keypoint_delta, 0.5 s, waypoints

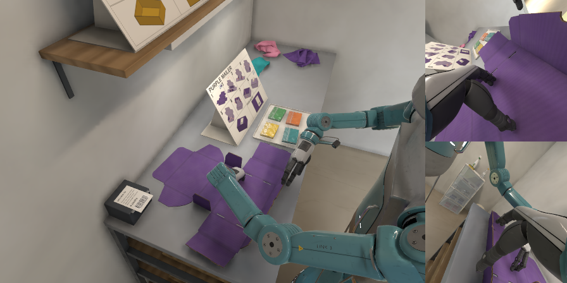R 273 785 641, -25 92 -31, -59 -40 -70, 96, tips 15 -12 123, 21 103 125, 4 106 125. L 71 872 659, -1 100 4, -46 3 -89, 96, tips 15 12 122, 21 -105 124, 6 -100 125. Base. Camera 1667, -1 68 73, 100 2 0

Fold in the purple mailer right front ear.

R507555546453494453462444485t500500500i500502499m500500500 L502518497507497501495505480t505496501i500500500m500502502 B500500500
